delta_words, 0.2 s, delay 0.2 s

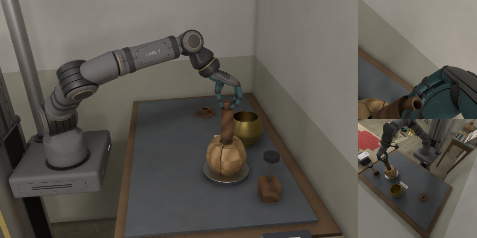R 123 434 919, 0 100 0, 99 0 -17, 17, tips 12 22 105, 18 51 106, 3 51 104. Base. Camera 694, -2 46 89, 100 5 0

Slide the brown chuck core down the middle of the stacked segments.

R left 1 down 9 tipaway 0 close 15t502514496i499491496m501497499 B500500500
